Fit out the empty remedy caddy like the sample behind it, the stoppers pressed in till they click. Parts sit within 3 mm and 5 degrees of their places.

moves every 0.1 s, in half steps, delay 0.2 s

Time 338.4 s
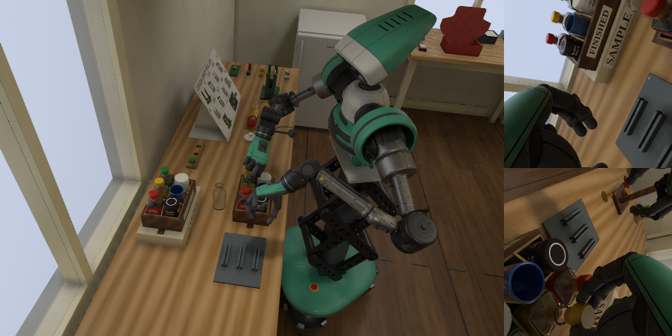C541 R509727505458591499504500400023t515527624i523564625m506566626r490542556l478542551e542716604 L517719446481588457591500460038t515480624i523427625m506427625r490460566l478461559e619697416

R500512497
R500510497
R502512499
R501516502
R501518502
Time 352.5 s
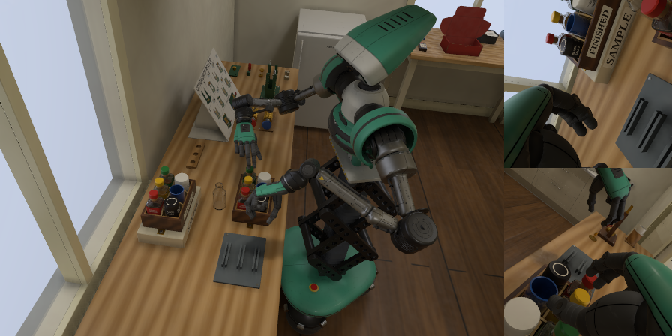C541 R509724521510594467502467406047t568560607i526624614m506621624r487559612l477546589e550720618 L517719446481588457591500460038t515480624i523427625m506427625r490460566l478461559e619697416

Rt491520483i499503497m499509493r500530486l492540489
Rt493504499i496488511m499492507r501503497l498513491
Rt496487509i490459526m499453523r502475515l500495504
Rt488472514i491428526m500410504r504433511l506464512
Rt478458509i495421514m502405466r506407478l516430495
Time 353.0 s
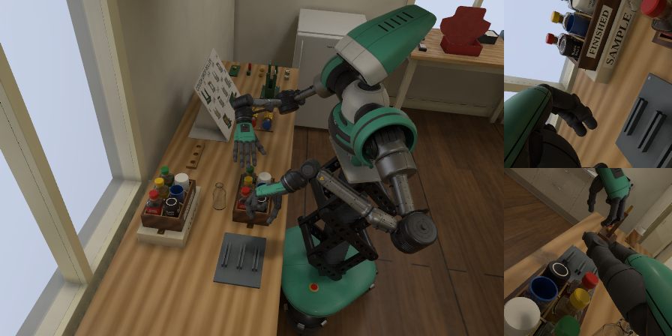C541 R509723521510594467502467406010t556596582i520618618m503625622r484626612l459613594e550720618 L517719446481588457591500460038t515480624i523427625m506427625r490460566l478461559e619697416

Rt469455497i499446502m503439451r506427453l517431466
Rt475469494i501476497m502479465r503467451l507457459
Rt485483496i500492498m501497489l505490470
Rt493494498i500496499m500499495r500500492l504500489
R500502500t498498498i500496499r500500497
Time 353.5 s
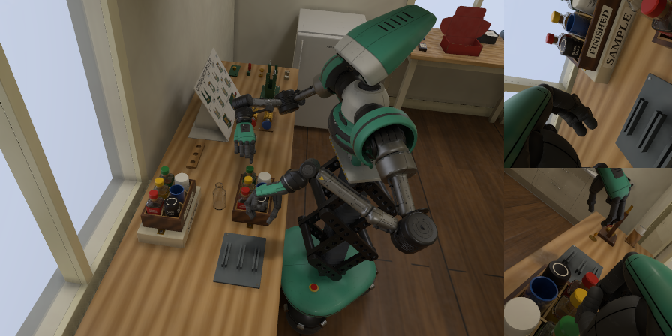C541 R509723521510594467502467406000t525547582i517553626m506543578r490540569l476538564e550720618 L517719446481588457591500460038t515480624i523427625m506427625r490460566l478461559e619697416

R500514500t498498499i501497499l501500498
R497528500t498498499
R497532500i500499500
R498528501t499499499
R500524500i500499500
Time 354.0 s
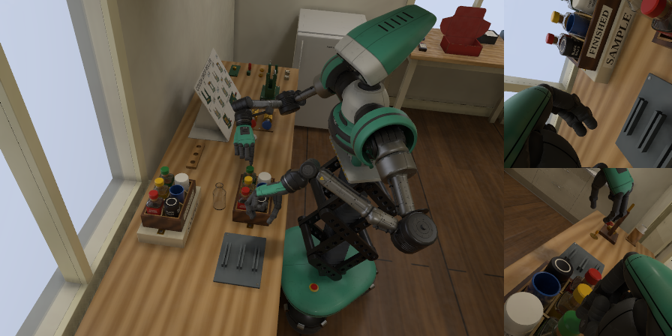C541 R509728521510594467502467406000t521544581i517549625m506543574r490540566l478539560e551721618 L517719446481588457591500460038t515480624i523427625m506427625r490460566l478461559e619697416

R500526500
R501532502
R501540502
hold
R502540499
